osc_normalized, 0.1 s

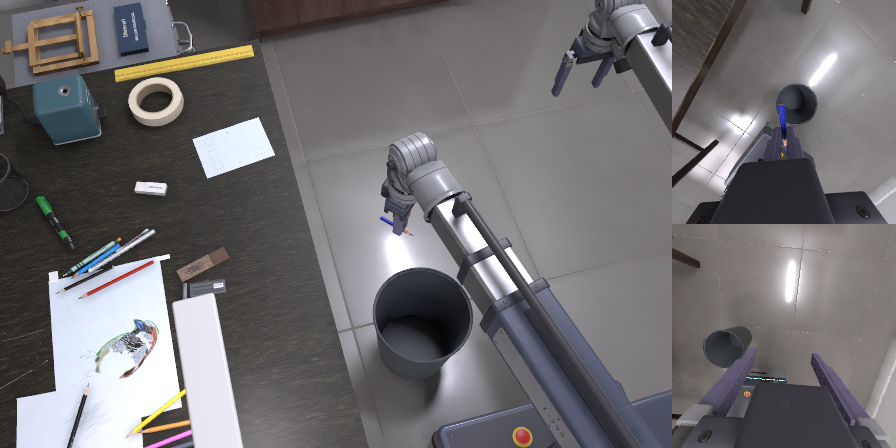R 793 -169 800, 0 0 -100, 0 -100 0, 80. L 570 287 800, 0 0 -100, 68 -74 0, 7. Camera 37 544 1928, 45 -11 -89, -25 -97 -1

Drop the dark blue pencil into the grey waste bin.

[0.000, 0.000, 0.000, 0.000, 0.000, 0.000, -1.00, -0.009, -0.132, 0.000, 0.006, 0.010, -0.044, 0.90]
